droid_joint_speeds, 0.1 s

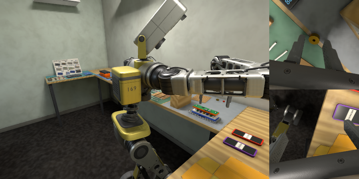R joints 106 64 -96 130 -79 92 -155, 327 -228 191, 0 -1 -100, 65 -76 0, 110. L joints 90 42 -110 82 -87 69 -4, 505 250 28, 0 0 -100, -68 -73 0, 36. Torso joints 395. Base. Camera -287 -638 498, 37 87 -33, 92 -40 -4

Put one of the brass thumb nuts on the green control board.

[0.00, 0.00, 0.00, 0.00, 0.00, 0.00, 0.00, 0.00, -0.05, -0.02, -0.01, -0.03, -0.02, -0.05, -0.01, 0.68, 0.000, 0.000, 0.000, 0.00]
